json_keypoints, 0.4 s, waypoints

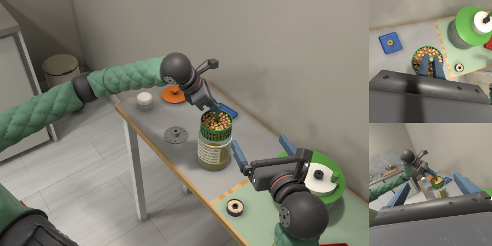R 509 -541 1232, 66 74 -8, 74 -67 -7, 110. L 698 -324 1100, 44 -44 -79, -71 -70 0, 11. Base. Camera -65 -724 1837, 60 41 -68, 57 -82 0
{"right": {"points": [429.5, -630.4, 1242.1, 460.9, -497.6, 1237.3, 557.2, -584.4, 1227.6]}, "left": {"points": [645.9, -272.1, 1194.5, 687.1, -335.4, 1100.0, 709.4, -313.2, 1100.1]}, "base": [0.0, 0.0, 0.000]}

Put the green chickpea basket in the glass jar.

{"right": {"points": [429.5, -630.2, 1242.1, 460.8, -497.5, 1237.3, 557.2, -584.3, 1227.7]}, "left": {"points": [645.2, -270.5, 1186.6, 690.4, -330.1, 1092.3, 704.6, -315.9, 1092.3]}}
